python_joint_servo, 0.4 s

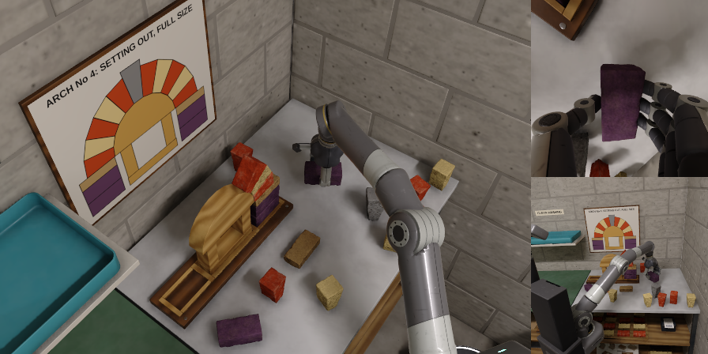R joints 20 49 29 51 -52 89 2, 802 -113 99, 16 -7 -98, 89 -42 18, 51, tips 0 -38 176, 30 36 178, 0 36 178, -30 36 178. Torso joints 564. Base. Camera -118 476 1376, 59 -25 -77, -40 -92 -1
arm.servo_j([0.356, 0.857, 0.501, 0.893, -0.904, 1.551, 0.032])
arm.gripper.move(0.051)
arm.move_thumb(0.000, -0.038, 0.176)
arm.move_index(0.030, 0.036, 0.178)
arm.move_middle(0.000, 0.036, 0.178)
arm.move_ring(-0.030, 0.036, 0.178)
torso.move(0.564)
base.move(0.000, 0.000, 0.000)

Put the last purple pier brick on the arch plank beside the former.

arm.servo_j([0.370, 0.795, 0.519, 0.986, -0.883, 1.520, 0.045])
arm.gripper.move(0.036)
arm.move_thumb(0.000, -0.016, 0.170)
arm.move_index(0.030, 0.025, 0.175)
arm.move_middle(0.000, 0.025, 0.176)
arm.move_ring(-0.030, 0.024, 0.176)
